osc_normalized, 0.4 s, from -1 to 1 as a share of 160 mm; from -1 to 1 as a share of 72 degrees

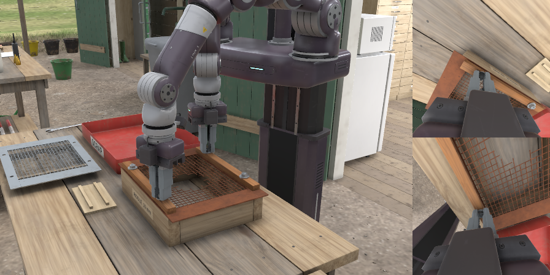R 319 44 102, 1 1 -100, 88 -48 0, 12. L 573 160 102, 1 0 -100, 14 -99 0, 12. Base. Camera 1095 825 532, -66 -67 -34, -71 70 0

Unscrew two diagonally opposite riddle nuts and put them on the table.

[0.000, 0.000, 0.000, -0.006, -0.002, 0.655, 1.00, -0.001, 0.002, 0.001, -0.006, -0.004, 0.691, 1.00, 0.000, 0.000, 0.000]
